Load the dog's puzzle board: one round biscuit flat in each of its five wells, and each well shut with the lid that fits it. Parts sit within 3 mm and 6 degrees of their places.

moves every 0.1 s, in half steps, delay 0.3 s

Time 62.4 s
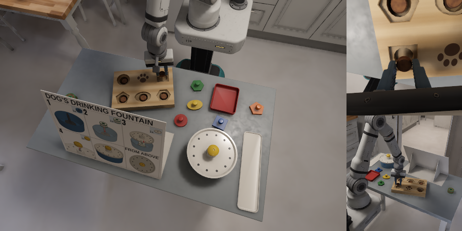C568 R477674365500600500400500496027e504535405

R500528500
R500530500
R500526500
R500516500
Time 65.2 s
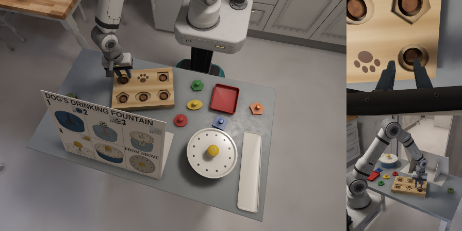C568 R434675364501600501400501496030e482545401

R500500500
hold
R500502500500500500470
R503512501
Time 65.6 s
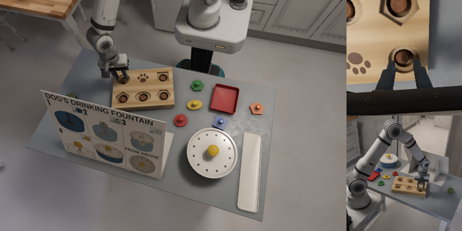C568 R431675363500600500400500496030e480547401

R505522502
R503526501
R500524500
R500520500
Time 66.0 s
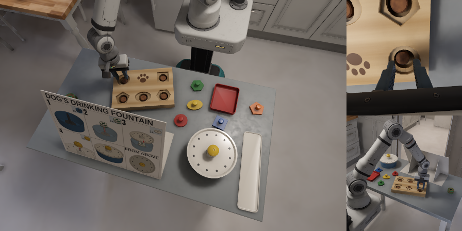C568 R431677364500600500400500496030e479547401

R500514500
hold
hold
R500502500
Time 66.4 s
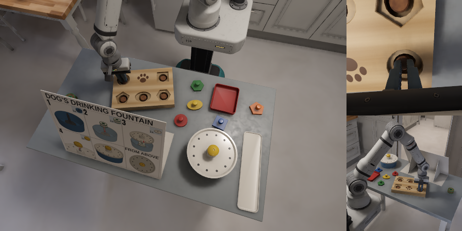C568 R431682363500600500400500496009e477550399

R498502501
R496502500
R496502500
R496502500
hold
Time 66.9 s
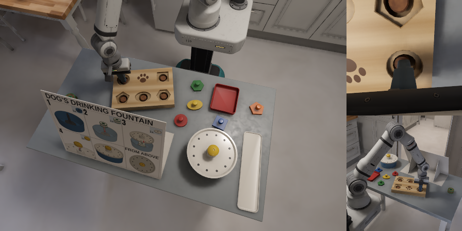C568 R431682363500600500400500496000e477550399

hold
hold
hold
hold
R500480500500500500531
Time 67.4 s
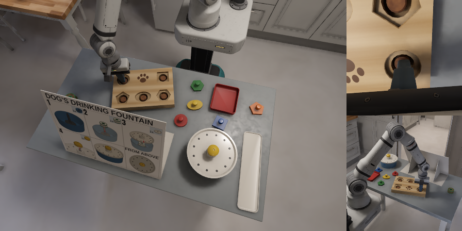C568 R430682363500600500400500496000e476550399

R504462500
R530460493
R560474485
R586484478
R602490474
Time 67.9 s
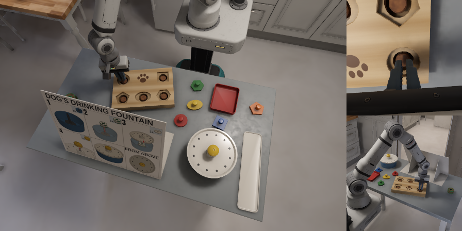C568 R431677363500600500400500496011e478548400

R608492473
R610494472500502500500
R610496472
R611496473
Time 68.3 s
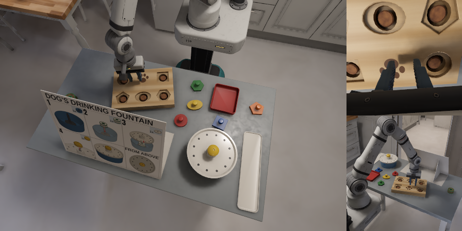C568 R447674359500600500400500496031e489542400

R609498474
R608498473
R610498472501502497500
R610500472
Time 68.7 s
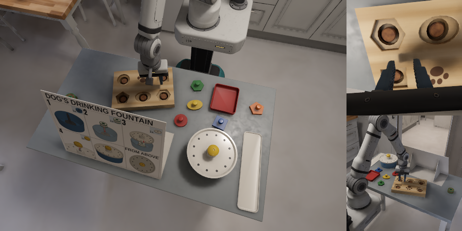C568 R474673352499600500400499497031e502539398

R610500472
R610500472
R609500470500502500500
R609500470
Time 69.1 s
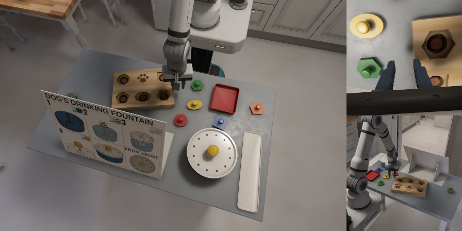C568 R498673346500600500400500498031e513537396

R609502470
R610502472
R609502470
R609502470499502498500
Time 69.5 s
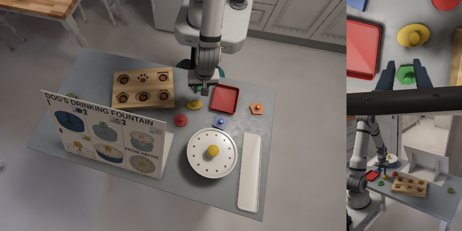C568 R521673340499600501400499499031e524537393

R611502469
R612504471
R611504469
R607506471
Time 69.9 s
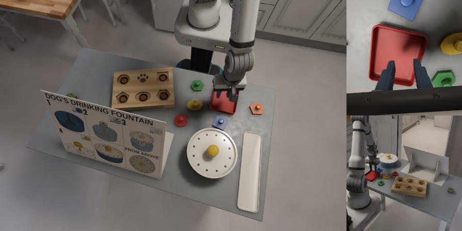C568 R545674334499600500400499499031e535540389

R597506474499502498500
R583506477
R563506482
R542506489
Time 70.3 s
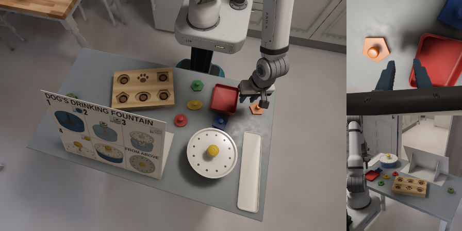C568 R568675328500600500400500500031e547544385

R521502493
hold
R500500500
hold
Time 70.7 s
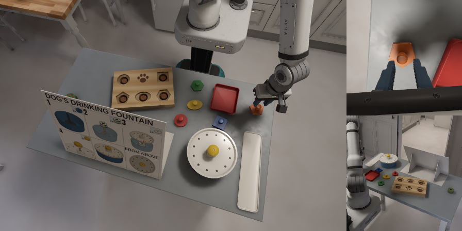C568 R580676324500600500400500500031e554548382

R500502500
R500512500
R501524502
R499536503
R498540501
